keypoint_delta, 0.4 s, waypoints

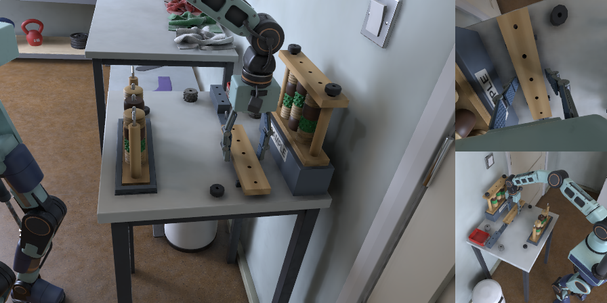R 96 506 741, 0 100 0, -98 0 -21, 72. Camera 541, 6 57 82, 99 -11 0

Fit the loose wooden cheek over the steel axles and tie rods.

R500504500473500494527500506
